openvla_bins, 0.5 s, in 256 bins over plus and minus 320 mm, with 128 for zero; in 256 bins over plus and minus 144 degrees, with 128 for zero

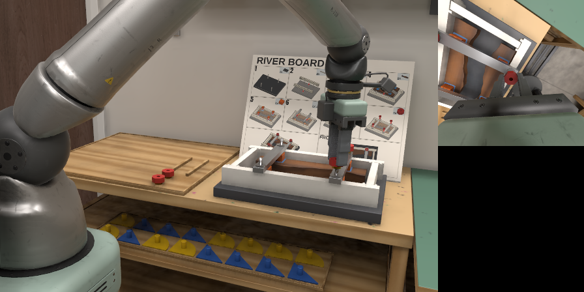R 238 22 893, -1 96 27, 19 27 -95, 28. Base. Camera 375, 2 -96 -27

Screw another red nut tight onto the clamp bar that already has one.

128 133 129 128 128 128 2 128 128 128
